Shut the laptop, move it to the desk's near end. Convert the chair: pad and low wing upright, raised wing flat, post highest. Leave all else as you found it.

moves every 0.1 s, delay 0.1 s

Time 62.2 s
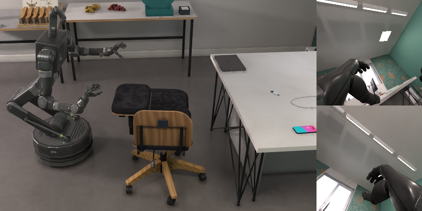C532 R402819817597479513480402497041t515519625i521577626m504573625r487571622l472572609e295862845 L428829997577522440482598514084t515503624i521404625m504403625r487403622l472403606e313845999

Rt500452481i500542484m500551484r500546490l495540486
Rt501469482m500535486r501540486l497541478
Ri500514490r501523489l499525483
Rm500507495r501512493l502510491
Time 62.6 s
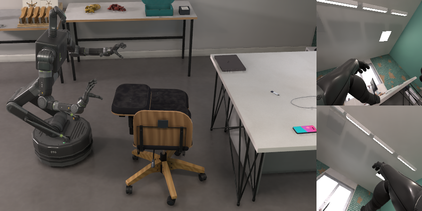C532 R402819817597479513480402497096t515466609i521624610m504626612r487621611l468616593e295862845 L428829997577522440482598514084t515503624i521404625m504403625r487403622l472403606e313845999

Rt500499498r500507495l501506493
R500501500 L500500500
R500505500e498504497 L500505500e500503502
R501513500500500501500r500501499e496510494 L500513500e501508504
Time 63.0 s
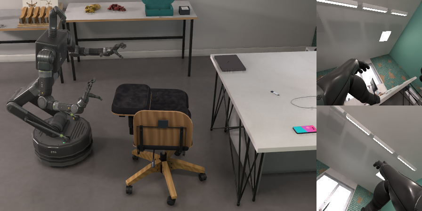C532 R402819817597479513479402497096t515464606i521629607m504631608r488630605l469625584e295862845 L428829997577522440482598514084t515503624i521404625m504403625r487403622l472403606e313845999

R501521500e495517491 L501522499500500501500e501516506
R501527499e496522492 L501527499e501521505
R501532499e497524494 L501532500500500501500e501524504
R501529500500500500500e498525496 L500529500e501524503
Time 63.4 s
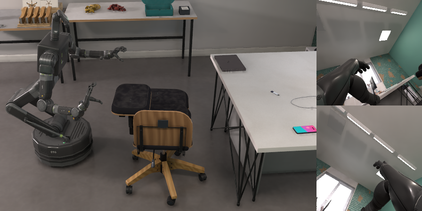C532 R402829817597480513481402497096t515464606i521629607m504631608r488631604l469625583e293868842 L428838997577523440481597514084t515503624i521404625m504403625r487403622l472403606e313850999

R500525500e498525496 L500525500e501523504
R500522500e498525496 L500522499e501523504
R500523500e498525496 L500523500e501523504
R500523500e498525497 L500523500e501524503
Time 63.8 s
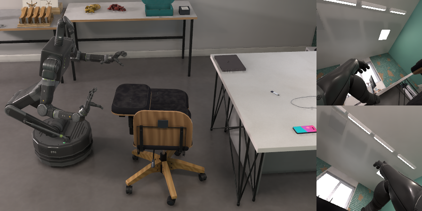C532 R402839817597481513481402497096t515464606i521629607m504631608r488631604l469625583e292877840 L428849997577524440481597514084t515503624i521404625m504403625r487403622l472403606e313859999

R499522500500500500500e498525497 L500522500e501523504
R499522499e498525497 L500522500e501524504
R499522500e498525497 L499522500e501524504
R499521500e499525496 L499520500e500524503
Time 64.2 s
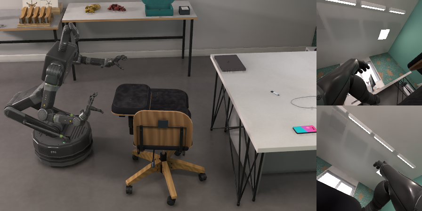C532 R402848817597481513481402497096t515464606i521629607m504631608r488631604l469625583e292887839 L428858997577524440481597514084t515503624i521404625m504403625r487403622l472403606e314868999

R499520500e499525496 L499519500e500523504
R499516500500500499500e499525496 L499515500500500499500e501522505
R498510500e499524495 L498510499e501520506
R497502500500500498500e499515495 L498502499500500499500e501512504
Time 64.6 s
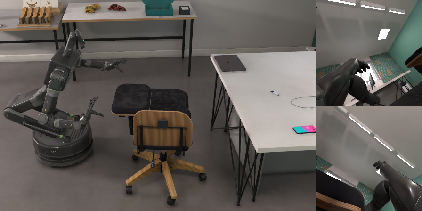C532 R402856817597481513481402497096t515464606i521629607m504631608r488631604l469625583e291896837 L428865997577523440481597514084t515503624i521404625m504403625r487403622l472403606e314877999

L498497500e500504502
R498496500 Le500499500
hold
L500502500500500500500
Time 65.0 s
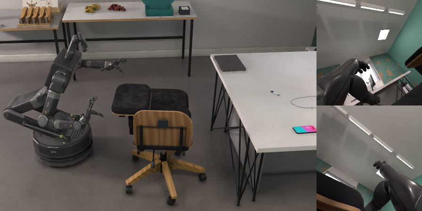C532 R401855817597479513479402497096t515464606i521629607m504631608r488631604l469625583e291900836 L428865997577523440482597514084t515503624i521404625m504403625r487403622l472403606e314879999

hold
R501501500t500503504i500496504m500496504r500496503l501496504 L502505497500499499500t500502500i500498500m500498500r500498500l500498499
R504502499500500499500t500509508i500491508m500490508r500491508l502492509 L511520490499495498500
R508504498500499498500t501509508i500499501m500499500r500495505l501496504 L520536481498492497500
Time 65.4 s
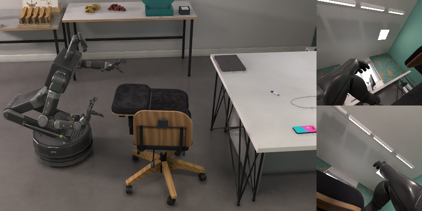C532 R402856817597479513479402497096t515466608i521628609m504629610r488629606l470623586e291900836 L428866996578522441483598514086t515504624i521403625m504402625r487402622l472402606e314880999

R510505497501499497500t500498498i499500500m500499500l500500501 L525545476498490497500
R510505497501499497500t501500500i500496503m500496504r500497502l500499501 L525545475499490497500
R510506498t500500501i500496504m500496504r500495503l501498502 L525545475499490497500
R510505498500499498500t500503503i500495504m500495504l501497503 L525545475499490497500
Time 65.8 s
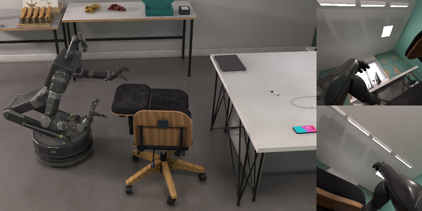C532 R406858816596476514476403496096t515469611i521623613m504623614r488623611l471619590e296902836 L438883988585517451485598509088t515505624i521402625m504402625r487402622l472402605e319896999

R510505498500499497500t500503502i500497503m500497502l501498503 L525545475498490497500
R510505497500499497500t500503502i500497502 L525546475498490497500
R510505498501499497500t500503501m500499500 L525545476499490497500
R510505498t500511505i500492503m500495502 L525545476499490497500
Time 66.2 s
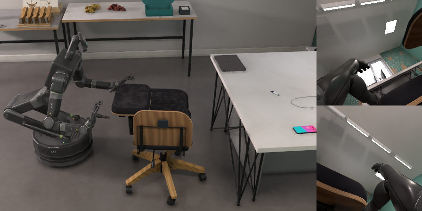C532 R410860815595472515473404496096t515474615i521619616m504620617r488620613l472616594e301903835 L449900979592512462489599505088t515505624i521402625m504402625r487402622l472402605e327908999

R510505498501499498500t500501500i500501500m500500501 L525545476499490497500
R509504498500500498500t500498499i500502499m500501500 L522540478498491498500
L514525486499494499500
R501500500
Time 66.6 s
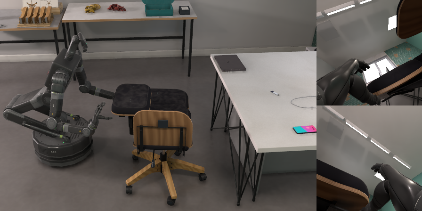C532 R414862814594469515470405495096t515476616i521618617m504619618r488620613l472615594e307904835 L458917970596508474492600502088t515505624i521402625m504402625r487402622l472402605e338912994

hold
hold
hold
hold
hold
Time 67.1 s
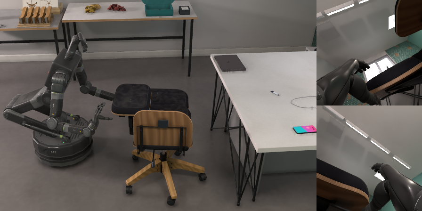C532 R414862814594470515470405495096t515475615i521619616m504620617r488620613l472615594e307904835 L459918970596508475492600502088t515505624i521402625m504402625r487402622l472402605e340912991

R499498501 L499499501
hold
L499499501
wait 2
R514498501t500502502i500496503m500496503r500497502l500496503 L514499500t500495500i500504500m500504500r500503500l500503502
R528498500t500505503i500495503m500495503r500496503l500495504 L529499500t500494500i500505500m500505500r500505500l500504502
R536498500i500495504m500495504l499495504 L538498499t500494500m500505500
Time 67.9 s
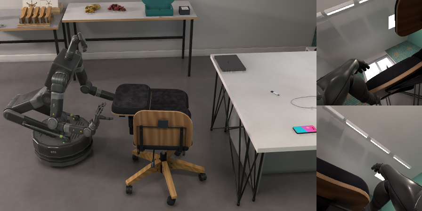C532 R417862814594469515470405495096t515476616i521617618m504618619r488618614l473612597e309904835 L461918970597508475492600502083t515502624i521404626m504404625r487403622l472403606e341912991

R533500500i500495503m500495503r500496503l499494504 L535499499t500494500i500504500m500505500r500505500l500502501
R528498500t500502501i500495503m500495503r500496503l499493505 L530498499t500494500i500505500m500505500r500505500l500504502
R524498500t500502501i500493504m500494503r500496503 L524498499t500494500m500505500r500505500l500504502
R514498500t500502502m500495503r500495503l500496502 L514499500t500495500i500505500m500505500r500505500l500504501
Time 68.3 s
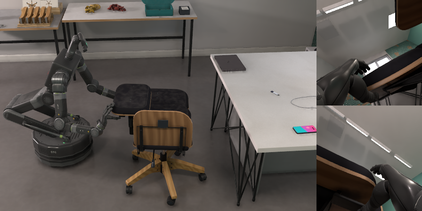C532 R430862813594469515470405495096t515480619i521611622m504611623r488613618l472602604e321903833 L475918969597508475492600502069t515494624i521410625m504410625r487410622l472408608e357907989

Rt500503502i500494503m500495502r500494503l500498501 Lt500495500i500505500m500505500r500505500l500506501
Rt500505503i500499501m500495501r500494502l500501499 Lt500495500m500505500r500505500l500504500
Rt500506503m500495500r499495501l500502499 Lt500495500i500505500m500505500r500505500l499500499
Rt500506503m500495500r499496500 Lt500501500i500505500m500505500r500505500l499497498
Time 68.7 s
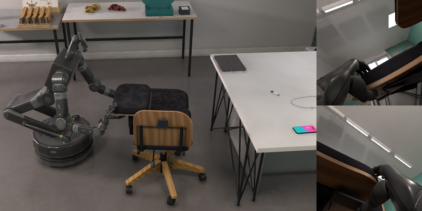C532 R432862813594469515470405495096t515484621i521607624m504604625r488606621l472600604e325903833 L477918969596508475492600502058t515489624i521416625m504416625r487416622l474417611e361905989

Rt500502500m500495500r500495500l500502499 Li500505500m500505500r500505500l499497498
Rt500501500m500495500r500495500l500501500 Lt500499500i500500499m500499500r500505500l499498498
Rm500495500r500494500 Lt500489500i500504500m500501500l499503498
Rm500495500r500494500l500499501 Lt501480498i500508499m500503499
